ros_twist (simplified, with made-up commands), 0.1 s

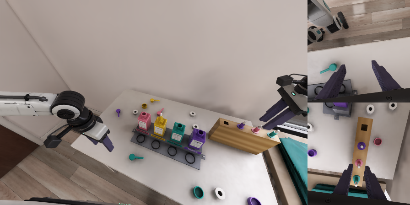R 441 -440 221, 0 0 -100, 96 -28 0, 32. L 321 250 128, 0 0 -100, 28 96 0, 72. Base. Camera 151 8 586, 71 7 -71, 10 -100 0

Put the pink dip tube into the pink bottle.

right_twist: {linear: {x: 0.004, y: 0.004, z: -0.076}, angular: {x: 0.00, y: 0.00, z: 0.00}}
right_gripper: {position: 0.032}
left_twist: {linear: {x: 0.000, y: 0.000, z: 0.000}, angular: {x: 0.00, y: 0.00, z: 0.00}}
left_gripper: {position: 0.072}
cmd_vel: {linear: {x: 0.000, y: 0.000}, angular: {z: 0.00}}
